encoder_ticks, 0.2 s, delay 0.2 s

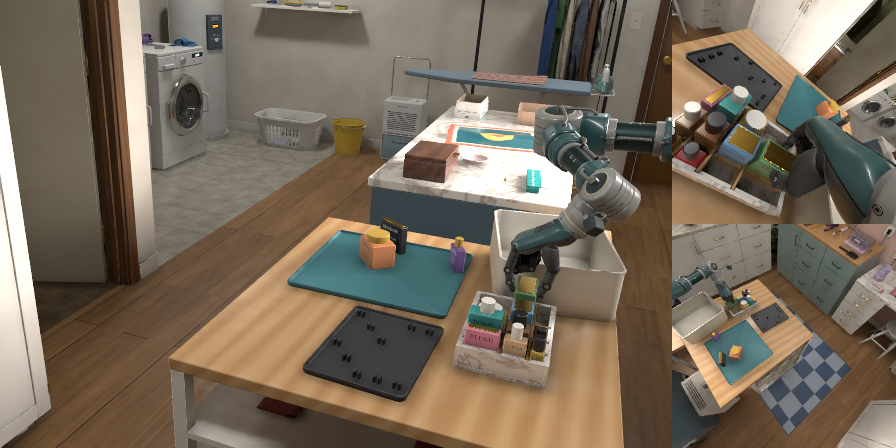R joints 61 84 -71 122 48 -100 113, 390 -427 97, 2 -1 -100, 23 -97 1, 19, tips 15 22 124, 15 69 125, 6 45 63, -10 43 56, -22 42 51. Torso joints 659. Base. Camera 1447 -127 618, -77 -53 -37, -58 81 4
2741,3002,1244,3431,2598,913,3336,19,15,22,124,15,69,125,6,45,63,-10,43,56,-22,42,51,659,0,0,2048

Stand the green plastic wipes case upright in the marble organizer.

2729,2999,1236,3427,2587,926,3347,4,18,41,119,17,51,120,6,45,63,-11,42,56,-22,42,51,659,0,0,2048
